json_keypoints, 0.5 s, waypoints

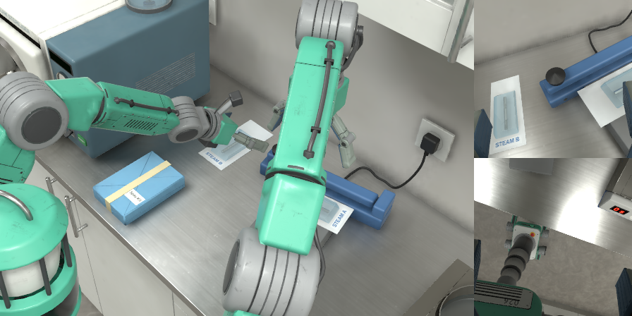R 499 -151 495, 0 0 -100, 0 -100 0, 116. L 720 124 213, 78 -20 -59, -25 -97 0, 114. Base. Camera -140 -473 1161, 58 42 -70, 60 -80 2
{"right": {"points": [499.5, -151.0, 614.9, 499.3, -83.1, 494.9, 499.2, -219.1, 495.0]}, "left": {"points": [626.3, 148.8, 283.2, 703.6, 59.8, 212.7, 737.1, 189.1, 212.7]}, "base": [0.0, 0.0, 0.000]}

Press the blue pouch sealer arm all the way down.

{"done": true}
